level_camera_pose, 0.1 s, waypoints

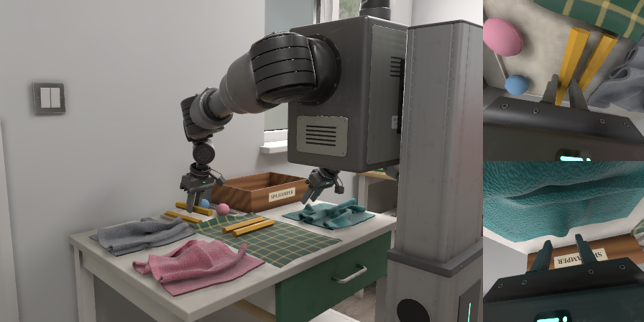R 246 367 1445, -39 82 43, -74 0 -67, 45. L -165 367 1331, -21 96 19, -66 0 -75, 22. Base. Camera 410, 0 15 99, 100 0 0
R561592611461582543426500433045 L459592583479596519434500425022 B500500500

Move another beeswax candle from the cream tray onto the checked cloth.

R562592611 L464584577482596521424500435000
